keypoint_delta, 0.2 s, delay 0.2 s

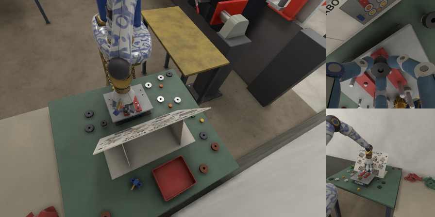R -97 628 367, 0 100 -1, -78 0 62, 24, tips 0 -20 146, 18 9 147, -17 11 146. Base. Camera 725, 10 85 52, 99 -12 0

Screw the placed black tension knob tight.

R500499502494500487507501511t500498500i502501500m499501500 B500500500
